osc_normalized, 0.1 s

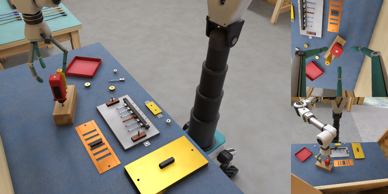R 705 -241 251, 1 -1 -100, 89 -45 2, 90, tips 0 -52 199, 44 25 199, -45 26 199. Base. Camera 884 592 808, -45 -59 -67, -79 61 0

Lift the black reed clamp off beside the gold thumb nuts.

[-0.020, 0.015, 0.008, 0.001, 0.000, 0.069, -0.01, 0.000, 0.010, 0.000, -0.010, -0.003, 0.000, 0.008, -0.005, -0.005, 0.000, 0.000, 0.000]
